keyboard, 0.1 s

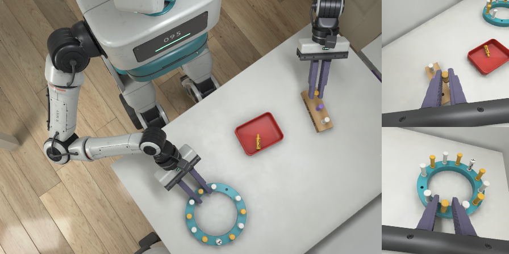R 23 1182 30, 52 68 -52, -71 0 -70, 30. L 357 1101 322, 4 71 -70, -100 1 -5, 14. Base. Camera 1221, -1 98 20, 100 1 0

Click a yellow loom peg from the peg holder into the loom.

R> x1 L> a16 s16 e2 x14
